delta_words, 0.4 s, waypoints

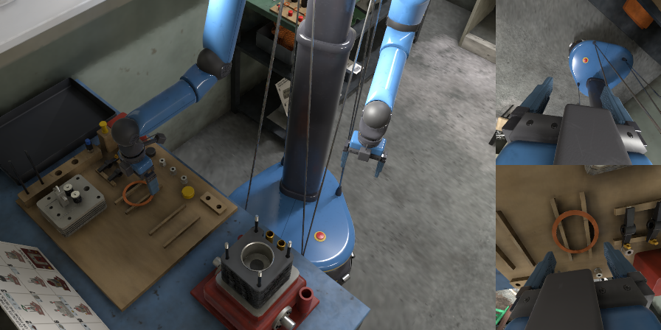R -288 1207 911, 5 100 5, -73 0 68, 94. L 365 1195 963, 0 100 0, -94 0 35, 94. Base. Camera 2040, 2 78 63, 100 -2 0

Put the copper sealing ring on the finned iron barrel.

R right 3 down 29 away 1 tipaway 0 L right 0 tipaway 0 B500500500
